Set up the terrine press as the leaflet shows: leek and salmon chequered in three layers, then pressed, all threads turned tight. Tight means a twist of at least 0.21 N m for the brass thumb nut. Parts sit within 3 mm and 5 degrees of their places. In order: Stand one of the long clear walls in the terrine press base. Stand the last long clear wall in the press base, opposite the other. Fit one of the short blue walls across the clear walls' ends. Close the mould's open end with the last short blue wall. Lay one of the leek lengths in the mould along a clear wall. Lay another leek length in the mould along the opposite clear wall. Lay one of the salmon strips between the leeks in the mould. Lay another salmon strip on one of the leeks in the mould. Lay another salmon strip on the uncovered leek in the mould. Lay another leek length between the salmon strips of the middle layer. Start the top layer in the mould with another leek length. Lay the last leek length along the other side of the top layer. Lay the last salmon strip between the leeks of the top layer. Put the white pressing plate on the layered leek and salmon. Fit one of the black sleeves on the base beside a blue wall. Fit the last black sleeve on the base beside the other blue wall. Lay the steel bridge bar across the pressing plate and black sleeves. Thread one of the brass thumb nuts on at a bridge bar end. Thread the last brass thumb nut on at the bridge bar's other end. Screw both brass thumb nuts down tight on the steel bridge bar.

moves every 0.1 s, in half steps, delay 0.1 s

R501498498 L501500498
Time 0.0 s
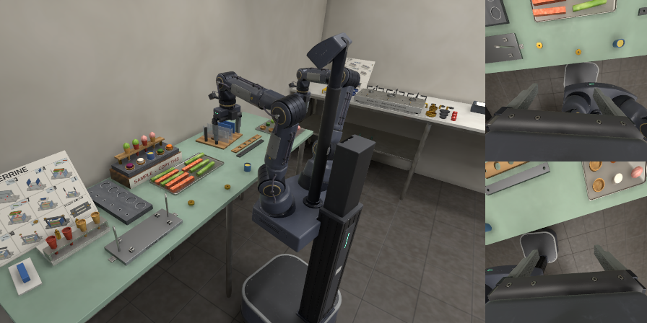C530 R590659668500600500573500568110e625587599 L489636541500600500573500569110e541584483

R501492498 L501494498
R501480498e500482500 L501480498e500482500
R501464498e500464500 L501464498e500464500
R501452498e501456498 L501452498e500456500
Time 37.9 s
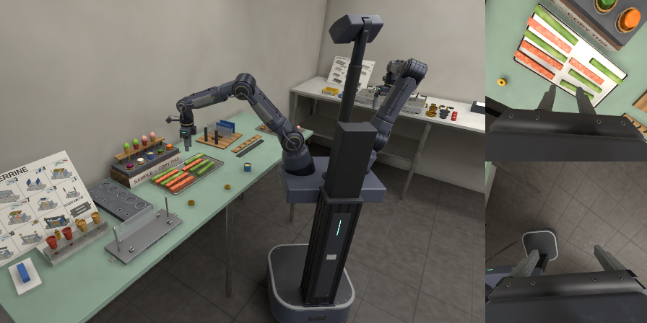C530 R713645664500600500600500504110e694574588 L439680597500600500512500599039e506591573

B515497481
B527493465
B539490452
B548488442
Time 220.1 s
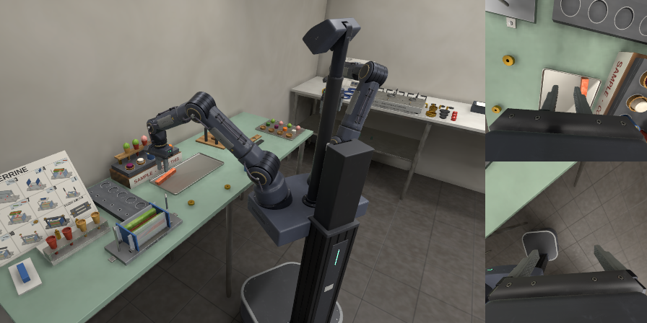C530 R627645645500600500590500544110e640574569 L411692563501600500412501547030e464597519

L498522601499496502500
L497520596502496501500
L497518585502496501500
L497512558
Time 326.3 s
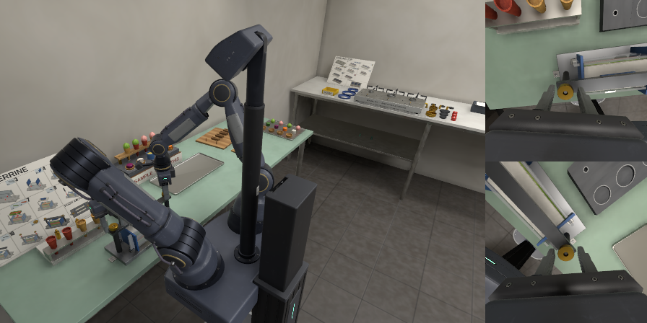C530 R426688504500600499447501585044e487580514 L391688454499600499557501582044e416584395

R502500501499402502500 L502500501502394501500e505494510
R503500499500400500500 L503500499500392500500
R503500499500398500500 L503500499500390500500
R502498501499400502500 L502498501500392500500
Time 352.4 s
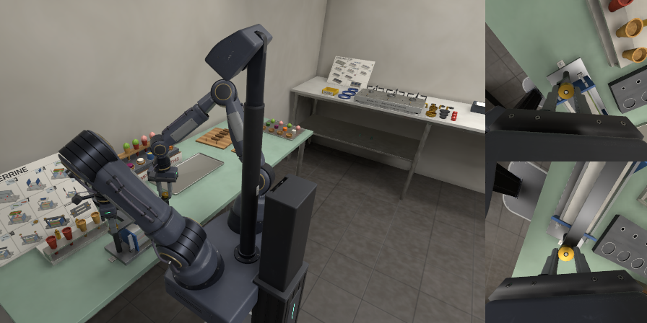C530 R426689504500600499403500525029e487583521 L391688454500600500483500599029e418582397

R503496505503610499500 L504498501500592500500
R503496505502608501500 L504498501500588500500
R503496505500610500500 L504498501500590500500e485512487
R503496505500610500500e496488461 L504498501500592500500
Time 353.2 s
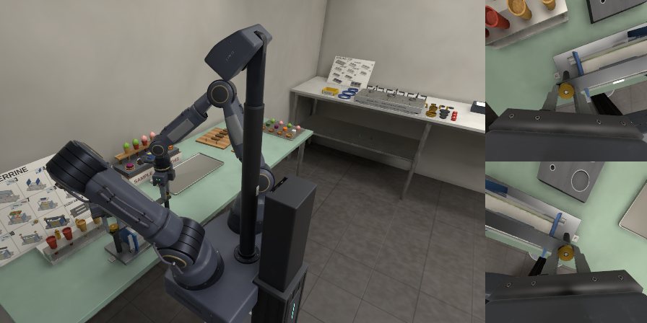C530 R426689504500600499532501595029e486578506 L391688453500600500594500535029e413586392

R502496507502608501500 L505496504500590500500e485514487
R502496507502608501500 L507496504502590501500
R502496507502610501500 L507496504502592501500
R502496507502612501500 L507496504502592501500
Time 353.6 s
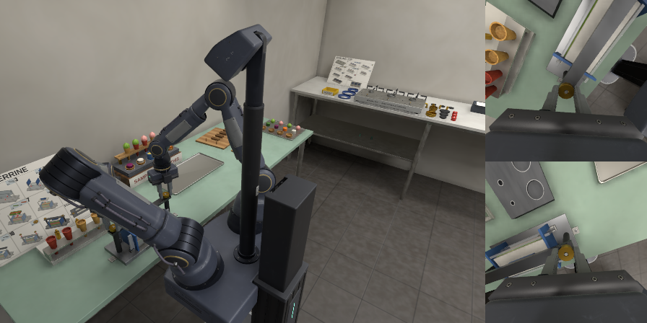C530 R426689504500600499590501543029e485577499 L391688453500600500595500468029e410589390

R502496507502610501500 L507496504502592501500
R502496507503604499500 L507496504502586501500e484518486
R502496507503566499500 L509496505500554500500e487514489
R502496507502526501500
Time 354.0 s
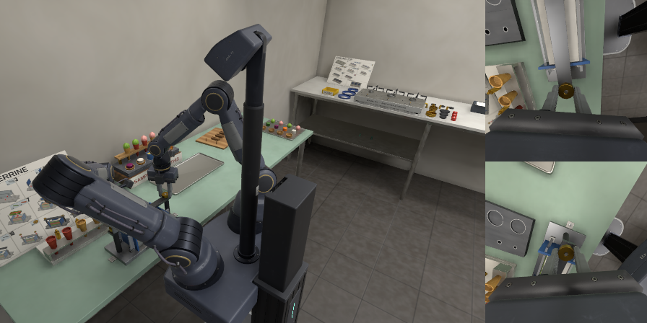C530 R426689504500600500597500478029e483577491 L391688453499600500563500422029e407592387

hold
hold
R502496507502518501500 L509496503503518499500
R502496507502532501500 L509496503503530499500
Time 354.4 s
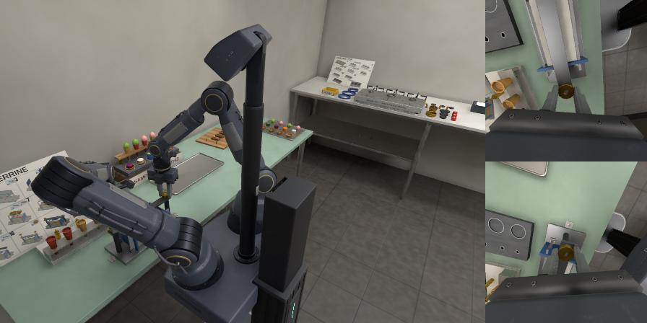C530 R426689504500600500596500472029e483577490 L391688453499600500557501418029e407592387

R503496505502524501500 L509496503501520498500
L509496503501508498500
hold
hold
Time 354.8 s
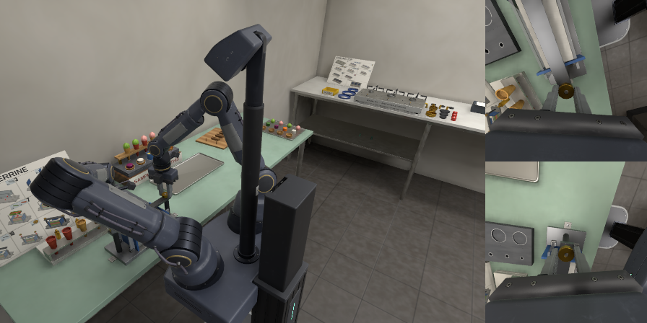C530 R427689504500600500593500463030e483577489 L391688453499600500550501414029e407592386

R501496503499518502500
R501496504499532502500
R501496503500524500500
R499496502502510501500
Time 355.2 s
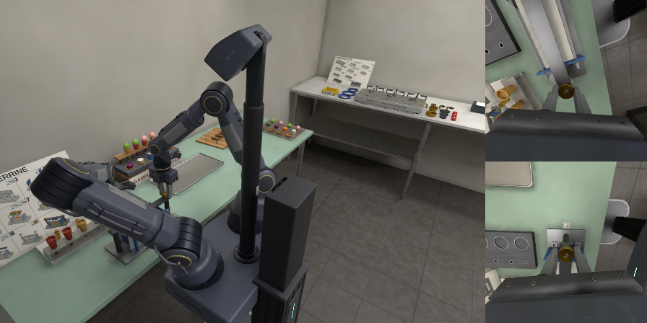C530 R427689504501600500587500451031e483578488 L391688453499600500550501414029e407592386

hold
hold
R499496502499518502500
R499496502499530502500
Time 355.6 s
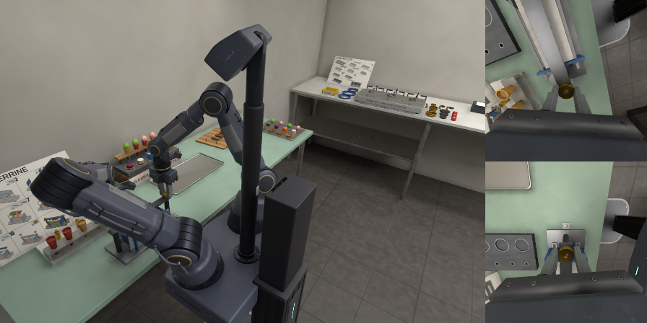C530 R427689504501600500584500446031e483578487 L391688453499600500550501413029e407592386

R499496502499522502500
R497496501501510503500
R497496501501504503500
hold
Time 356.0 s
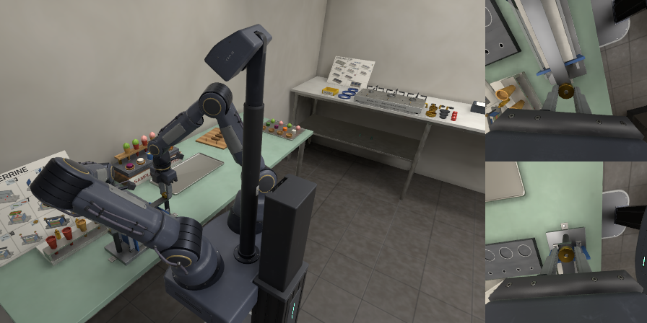C530 R427689504501600501579500438031e482578485 L391688453499600500550501413029e407592386

R497496501499504502500
R497496501499516502500
R499496502501528503500
R499496502501522503500
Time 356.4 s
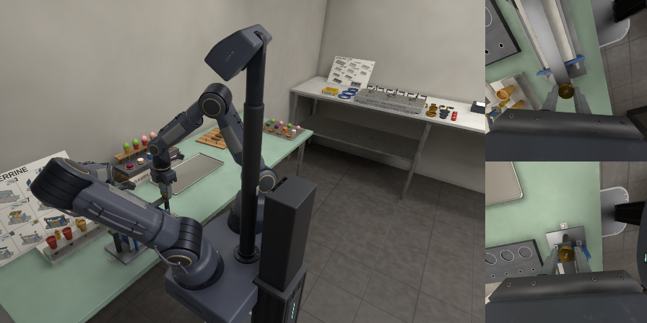C530 R427688504501600500572499430031e482578484 L391688453499600500550501413029e407592386

hold
hold
R499498504501502503513
hold
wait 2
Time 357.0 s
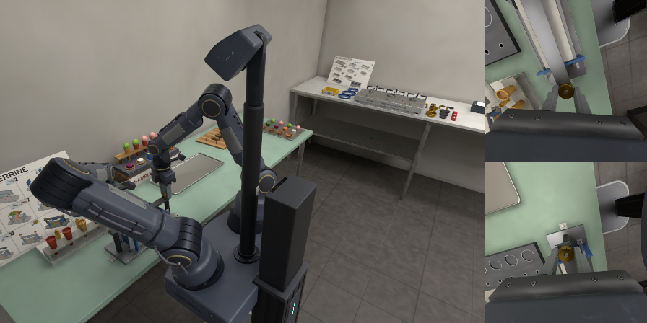C530 R427688504501600501569500427034e482578484 L391688453499600500550501413029e407592386

R502498501
hold
R504498499499494502500
R504498499498462499500
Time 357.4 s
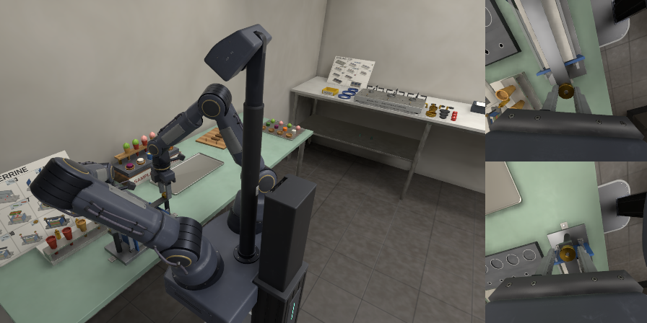C530 R426688505500600501569501428044e482578484 L391688453499600500550501413029e407592386

R504498499498426499500
R504500501498412499500
R504498501500408500500
R502498501499410502500
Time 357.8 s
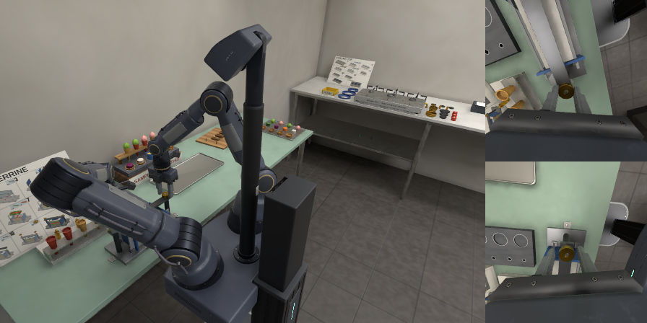C530 R426688505501600500596499473044e484577492 L391688453499600500550501413029e407592386

R503498499497412501500
R503500499497432501500
R501502498499456502500
R500500500499478502500
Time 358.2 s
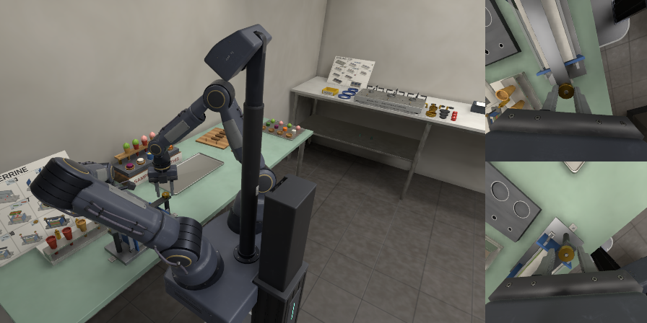C530 R426689504500600499595500530044e485577498 L391688453499600500550500413029e407592386

hold
hold
R504500499500502500460
R504500499500502500460
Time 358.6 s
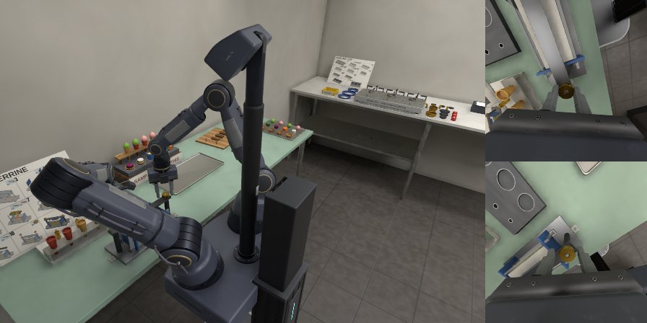C530 R426689504499600499593501536044e485578498 L391688453499600500550501413029e407592386

R504498501500500500460
R504498501500500500460
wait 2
R500498500499502502500
R500498500499516502500
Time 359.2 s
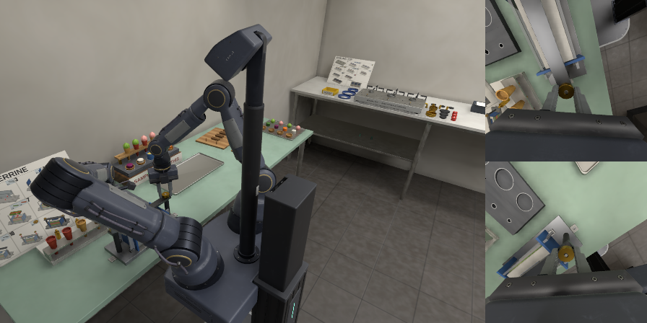C530 R426689504500600499593500536030e485578498 L391688453499600500550501413029e407592386

R500498500499528502500
R500498500500522500500
hold
R501498498499504502500
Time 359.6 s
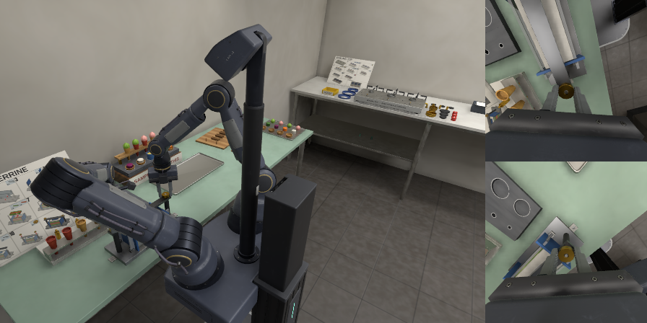C530 R426689504500600499597500524031e484578497 L391688453499600500550500413029e407592386

hold
hold
R501498498499518502500
R501498498499530502500
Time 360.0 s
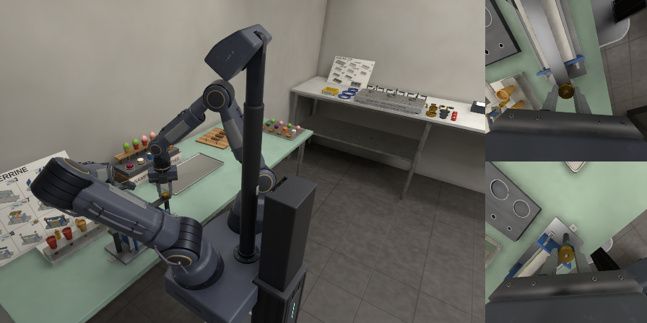C530 R426689504500600499598500522031e484577496 L391688453499600500550500413029e407592386

R501498498499524502500
R498498499
hold
hold
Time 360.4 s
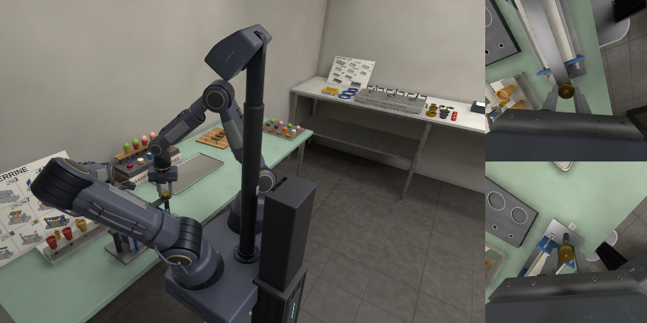C530 R426689504500600499600500509031e484577495 L391688454499600500550501413029e407592386

R498498499501516503500
R498498499501530503500
R499498497499522502500
hold
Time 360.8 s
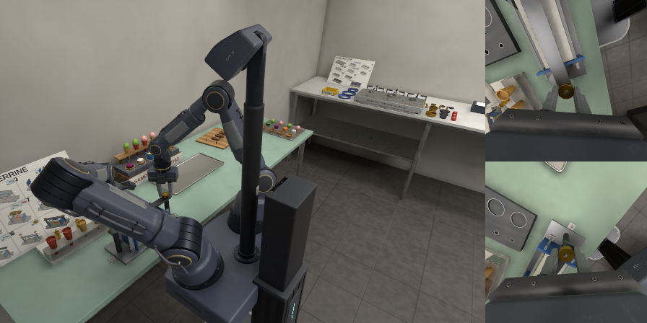C530 R426689504500600499600500496031e484577494 L391688454499600500550501413029e407592386

R498498499
hold
R498498499499504502500
R498498499499516502500
R498498499501526503500
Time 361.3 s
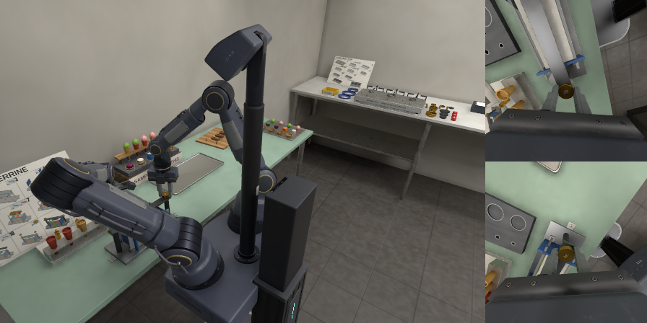C530 R426689504500600499600500492031e484577493 L391688454499600500550501413029e407592386

R498498499501520503500
hold
R498498499499502502500
hold
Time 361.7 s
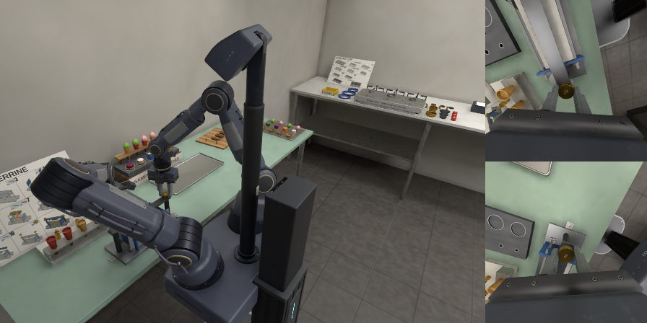C530 R426689504500600499598500481030e484577492 L391688454499600500550501413029e407592386

R498498499499502502500
R498498499501514503500
R498498499501526503500
R498498499499520502500
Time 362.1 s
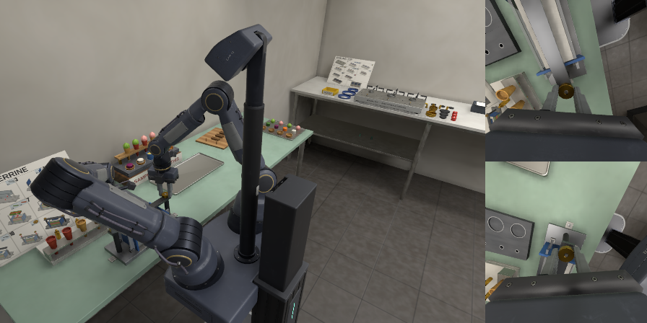C530 R426689504500600500597500474029e483577491 L391688454499600500550501413029e407592386

hold
hold
R497498501499520502500
R497498501501532503500
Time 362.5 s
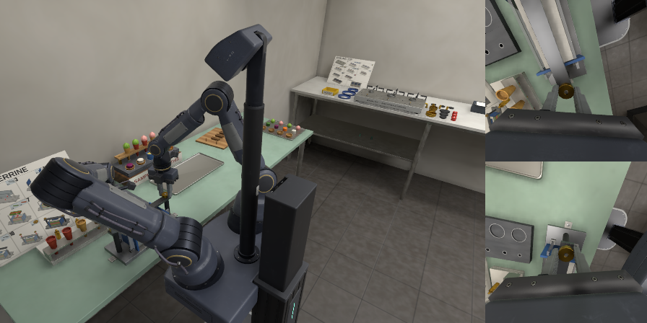C530 R426689504500600499595500467029e483577490 L391688454499600500550501413029e407592386

R497498501501524503500
hold
hold
R497498501499520502500
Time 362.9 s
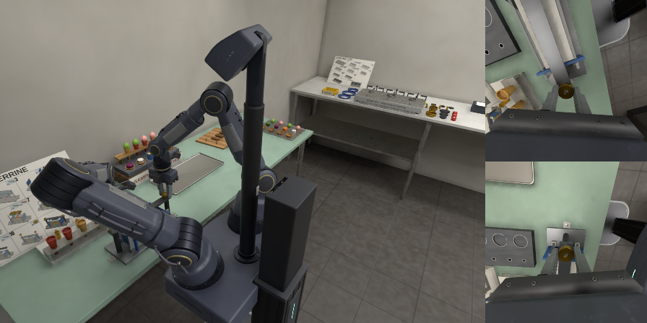C530 R426689504500600500590500456030e483578489 L391688454499600500550501413029e407592386

R497498501499532502500
R497498501501524503500
hold
hold
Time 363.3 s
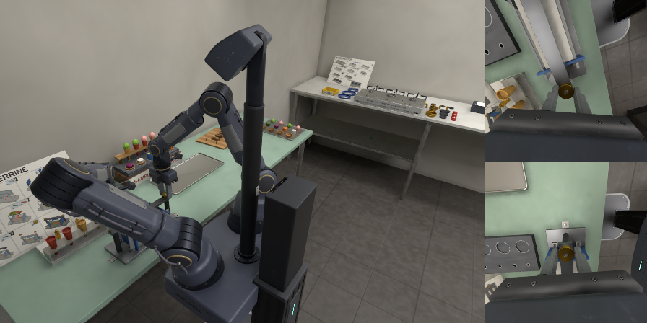C530 R426689504500600500583500444031e483578487 L391688454499600500550501413029e407592386

R497498503501518503500
R497498503501532503500
R497496501499524504500
hold
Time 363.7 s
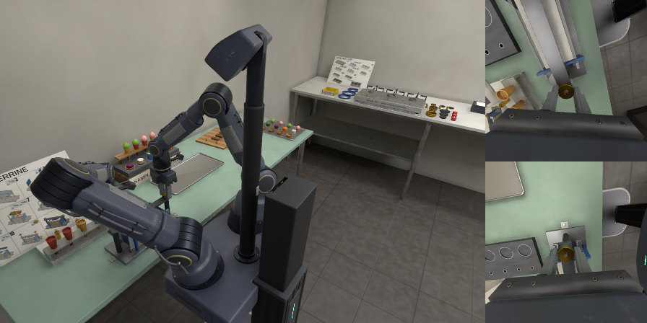C530 R426689504500600500575500433032e482578485 L391688454499600500550501413029e407592386

R499496504501504503500
hold
hold
R497498503501500503513
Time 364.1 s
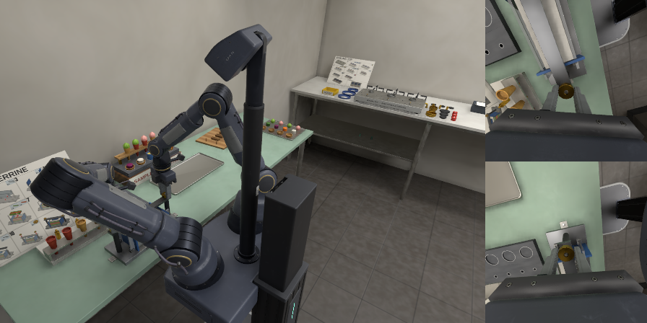C530 R426689504500600500573500432031e482578485 L391688454499600500550501413029e407592386

hold
hold
hold
R504498499500494500500
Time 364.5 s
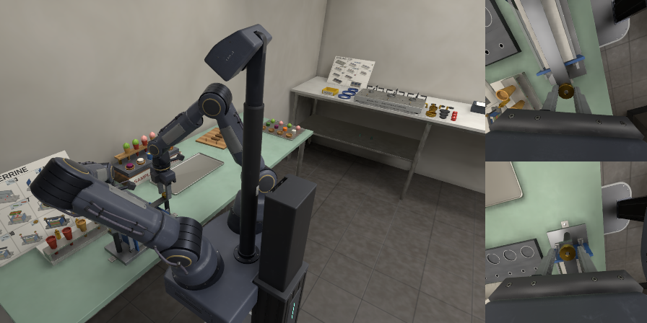C530 R426689504499600500573501432044e482578485 L391688454499600500550501413029e407592386

R504498499500462500500
R504498501499428502500
R504498501499414502500
R504498499500410500500
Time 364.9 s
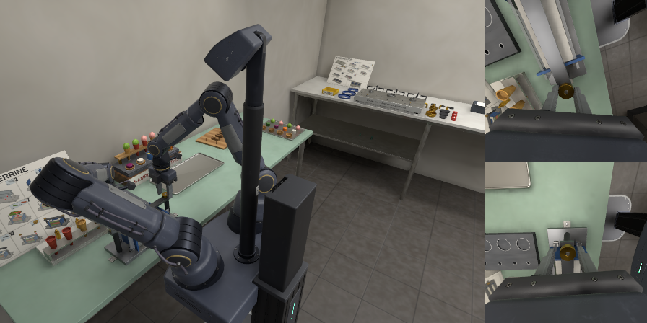C530 R426689504499600500593501463044e484577491 L391688454499600500550501413029e407592386

R504498499500410500500
R502498501500412500500
R502498501500432500500
R502498501500454500500
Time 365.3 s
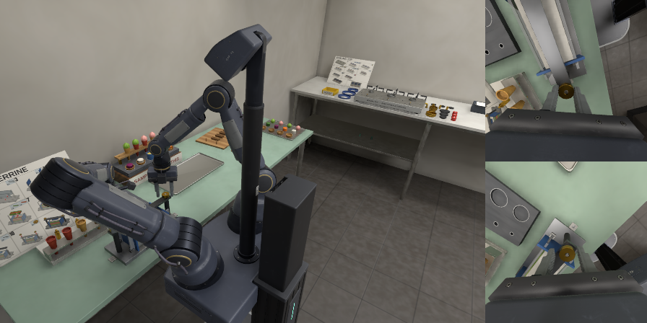C530 R426689504499600499596501528044e485577498 L391688454499600500550501413029e407592386

R504500501500478500500
R504500501
hold
R503498499500502500460
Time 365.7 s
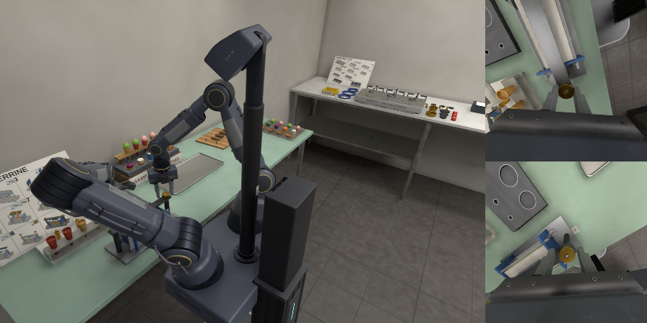C530 R426689504500600499591501542044e485578499 L391688454499600500550501413029e407592386

R504498501500502500460
R504498501499500502460
hold
R503498499500500500467
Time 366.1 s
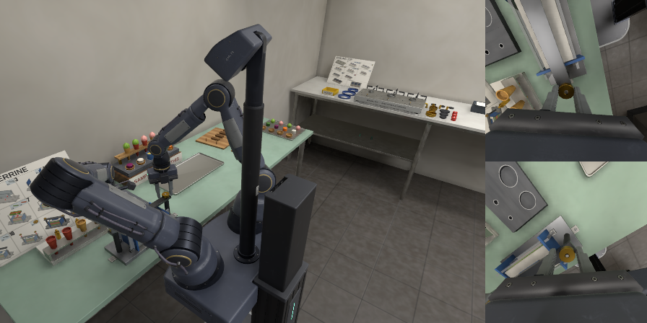C530 R426689504500600499591501541030e485578499 L391688454499600500550501413029e407592386

R501498498
R501498498499504502500
R501498498499516502500
R501498498500528500500
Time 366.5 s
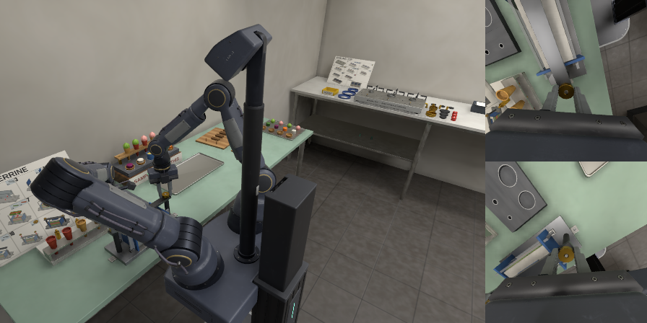C530 R426689504500600499592501540030e485578499 L391688454499600500550501413029e407592386

R501498498500524500500
hold
hold
hold
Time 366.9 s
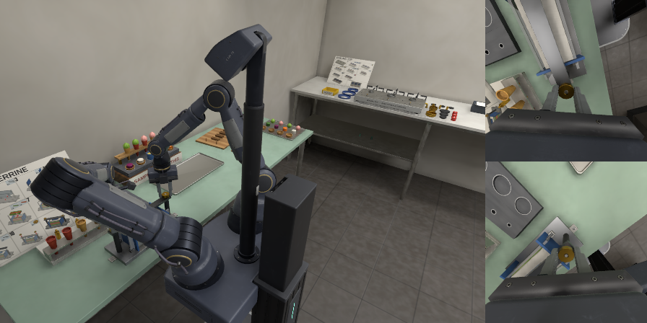C530 R426689504500600500596500529030e484578497 L391688454499600500550501413029e407592386

hold
R500498500499518502500
R500498500499532502500
R501498498499524502500
hold
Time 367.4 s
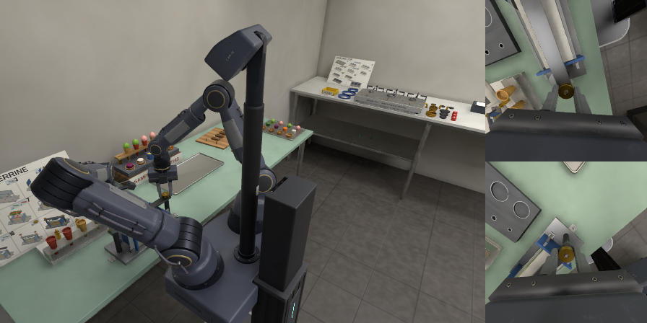C530 R426689504500600500599500517032e484577496 L391688454499600500550501413029e407592386

hold
R498498499499518502500
R498498499499530502500
R499498497501524503500
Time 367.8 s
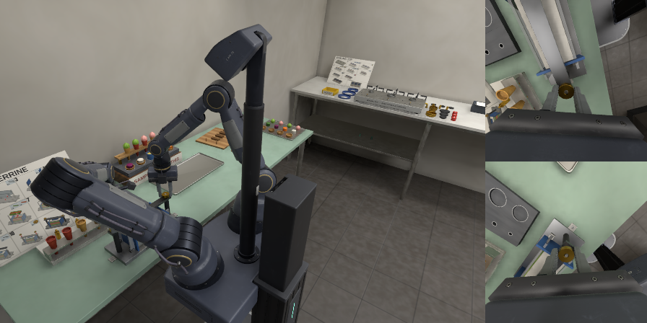C530 R426689504500600499600500508032e484577495 L391688454499600500550501413029e407592386

hold
hold
R498498499499516502500
R498498499499530502500
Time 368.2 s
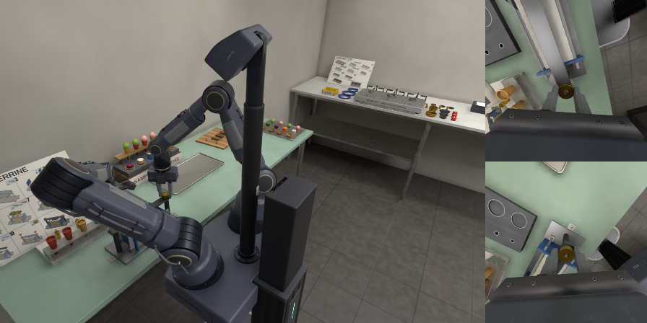C530 R426689504500600500600500500031e484577493 L391688454499600500550501413029e407592386

R498498499499522502500
hold
hold
R498498499499518502500
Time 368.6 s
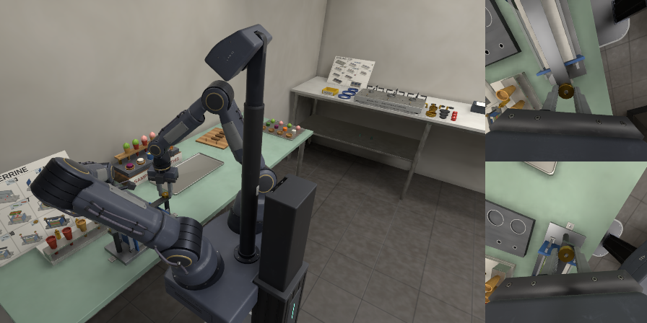C530 R426689504500600500599500487031e484577493 L391688454499600500550501413029e407592386

R498498499499530502500
R498498499499522502500
R497498501
hold
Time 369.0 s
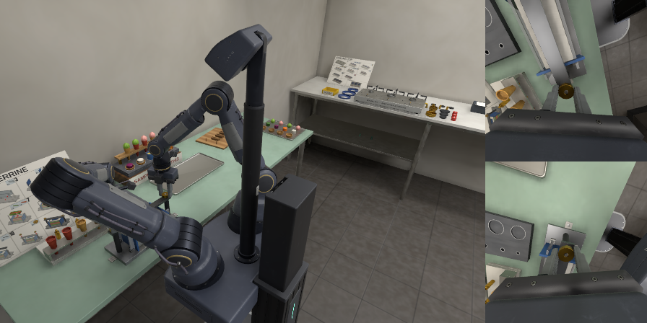C530 R426689504500600500596500473030e483577491 L391688454499600500550501413029e407592386

hold
R497498501501516503500
R497498501501528503500
R497498501501522503500
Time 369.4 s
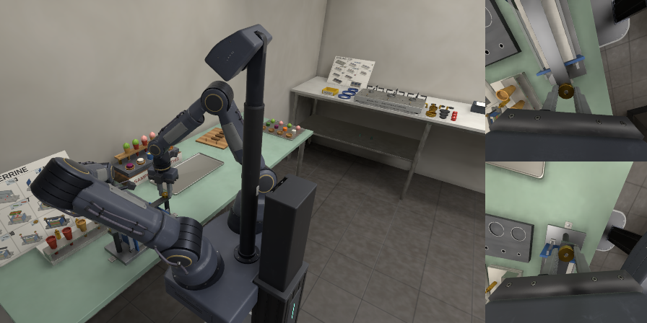C530 R426689504500600500595500469029e483577490 L391688454499600500550501413029e407592386

hold
hold
R497498501499520502500
R497498501499532502500
